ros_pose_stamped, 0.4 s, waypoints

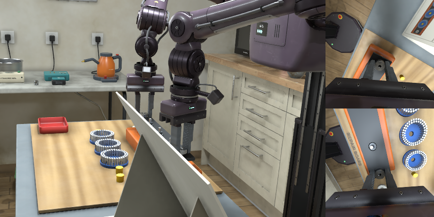R 460 -139 99, 0 0 -100, 98 -17 0, 26. L 464 180 99, 0 0 -100, 91 40 0, 26. Base. Camera 828 1040 435, -33 -91 -25, -94 33 5
right_pose: {position: {x: 0.4605, y: -0.1393, z: 0.0994}, orientation: {x: -0.766, y: -0.643, z: 0.001, w: 0.000}}
right_gripper: {position: 0.0262}
left_pose: {position: {x: 0.4637, y: 0.1801, z: 0.0992}, orientation: {x: 0.546, y: 0.838, z: 0.000, w: 0.000}}
left_gripper: {position: 0.0261}
base: {forward: 0.0000, left: 0.0000, turn_left: 0.000}

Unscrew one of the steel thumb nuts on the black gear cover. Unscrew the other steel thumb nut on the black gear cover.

right_pose: {position: {x: 0.4600, y: -0.1401, z: 0.0995}, orientation: {x: -0.416, y: -0.910, z: 0.000, w: 0.000}}
right_gripper: {position: 0.0168}
left_pose: {position: {x: 0.4635, y: 0.1802, z: 0.1003}, orientation: {x: 0.129, y: 0.992, z: -0.001, w: 0.000}}
left_gripper: {position: 0.0167}
base: {forward: -0.0002, left: -0.0003, turn_left: 0.000}
